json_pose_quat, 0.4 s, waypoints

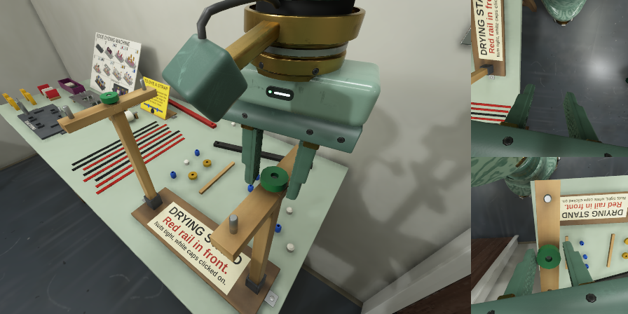R 332 -53 1142, 0 0 -100, 50 87 0, 37. L 323 295 1127, 0 0 -100, -69 73 0, 41. Base. Head -3 41. Camera 180 -4 1309, 75 -4 -66, -5 -100 0
{"right": {"position": [0.332, -0.053, 1.142], "rotation": [0.002, 0.257, 0.966, -0.001], "gripper": 0.037}, "left": {"position": [0.323, 0.295, 1.127], "rotation": [0.002, -0.371, 0.929, 0.000], "gripper": 0.041}, "base": [0.000, 0.000, 0.000], "head": [-0.054, 0.722]}

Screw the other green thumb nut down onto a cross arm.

{"right": {"position": [0.332, -0.053, 1.144], "rotation": [0.001, -0.177, 0.984, 0.000]}, "left": {"position": [0.323, 0.295, 1.128], "rotation": [0.002, -0.371, 0.929, -0.002]}, "base": [0.000, 0.000, 0.001]}
